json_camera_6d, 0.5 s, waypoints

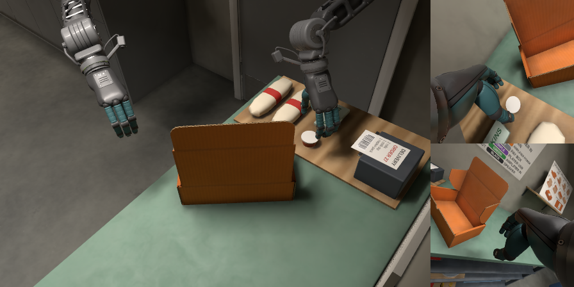R -205 -45 875, 20 81 55, 43 43 -79, 40, tips 15 19 124, 21 74 125, 4 74 125, -12 74 121. L 253 -56 960, 6 60 80, -32 -74 59, 73, tips 15 -3 124, 21 -91 125, 4 -90 126, -13 -91 122. Base. Camera 1608, -8 -67 -74
{"right": {"position": [-0.205, -0.045, 0.875], "rotation": [0.878, -0.402, 0.262, 0.434, 0.433, -0.790], "gripper": 0.040, "thumb": [0.015, 0.019, 0.124], "index": [0.021, 0.074, 0.125], "middle": [0.004, 0.074, 0.125], "ring": [-0.012, 0.074, 0.121]}, "left": {"position": [0.253, -0.056, 0.960], "rotation": [-0.944, 0.293, -0.152, -0.325, -0.742, 0.587], "gripper": 0.073, "thumb": [0.015, -0.003, 0.124], "index": [0.021, -0.091, 0.125], "middle": [0.004, -0.090, 0.126], "ring": [-0.013, -0.091, 0.122]}, "base": [0.000, 0.000, 0.000]}

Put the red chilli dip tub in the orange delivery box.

{"right": {"position": [-0.205, -0.045, 0.874], "rotation": [0.878, -0.402, 0.262, 0.434, 0.433, -0.790], "gripper": 0.040, "thumb": [0.015, 0.020, 0.124], "index": [0.022, 0.074, 0.126], "middle": [0.004, 0.074, 0.125], "ring": [-0.012, 0.075, 0.121]}, "left": {"position": [0.259, -0.012, 1.014], "rotation": [-0.945, 0.289, -0.150, -0.321, -0.742, 0.588], "gripper": 0.073, "thumb": [0.015, -0.002, 0.124], "index": [0.021, -0.090, 0.125], "middle": [0.004, -0.090, 0.126], "ring": [-0.013, -0.091, 0.122]}, "base": [0.000, 0.000, 0.000]}
